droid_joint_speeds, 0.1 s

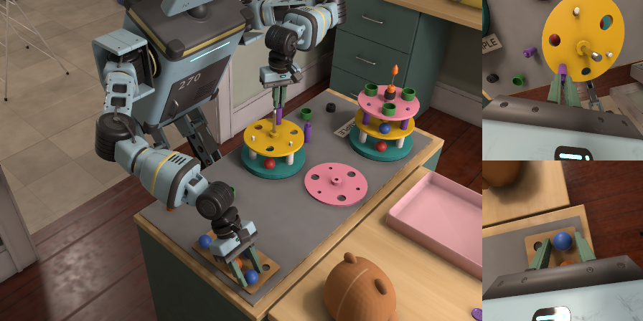R joints 118 46 -104 62 -94 48 21, 727 -418 37, 53 0 -85, 0 -100 0, 45. L joints 133 20 -88 105 106 -93 56, 427 31 175, 0 0 -100, -50 -86 0, 8. Torso joints 401. Base. Camera 1229 -957 1022, -53 55 -65, 72 69 -1

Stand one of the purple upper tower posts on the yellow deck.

[0.00, 0.00, 0.00, 0.02, -0.01, 0.00, 0.02, 0.71, 0.00, 0.01, 0.00, 0.01, 0.00, 0.01, 0.01, 0.71, 0.000, 0.000, 0.000, 0.00]
